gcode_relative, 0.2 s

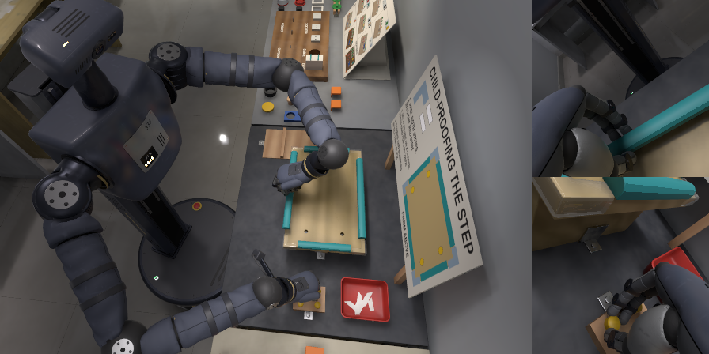R 582 -122 29, 0 0 -100, 70 72 0, 10, tips 15 32 124, 24 58 125, 7 57 125, -10 42 59, -22 41 53. L 462 109 162, 0 0 -100, 96 28 0, 15, tips 15 -33 124, 24 -62 125, 6 -63 125, -11 -43 56, -22 -42 51. Base. Camera 646 -363 1035, -26 47 -85, 92 38 -7

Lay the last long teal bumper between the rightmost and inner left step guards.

T1 G91 G1 X0.0 Y0.0 Z0.0 A0.0 B0.0 C0.0 S0.3
T1 M100 (thumb) 0.1 1.6 -0.1
T1 M100 (index) -0.3 -0.9 -1.0
T1 M100 (middle) -0.5 -1.2 -0.3
T1 M100 (ring) 0.2 0.9 -0.4
T2 G91 G1 X1.0 Y-1.2 Z-8.5 A0.7 B0.3 C0.7 S0.1
